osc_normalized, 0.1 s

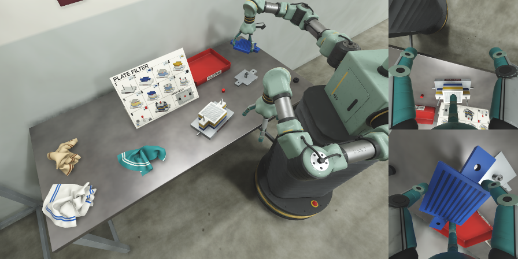R 392 -617 147, 0 -1 -100, 59 80 -1, 115, tips 0 -61 148, 60 32 147, -60 32 147. L 443 55 210, 0 0 -100, 22 98 0, 142, tips 0 82 147, 71 -41 147, -71 -41 147. Base. Camera 705 560 913, 3 -57 -82, -100 2 -5

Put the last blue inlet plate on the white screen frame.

[0.022, 0.115, 0.019, -0.003, 0.003, 0.089, -0.40, 0.000, 0.000, 0.000, 0.000, 0.000, 0.000, 0.000, 0.000, 0.000, 0.000, 0.000, 0.000, 0.000, 0.000, 0.000, -1.00, 0.000, 0.000, 0.000, 0.000, 0.000, 0.000, 0.000, 0.000, 0.000, 0.000, 0.000, 0.000]
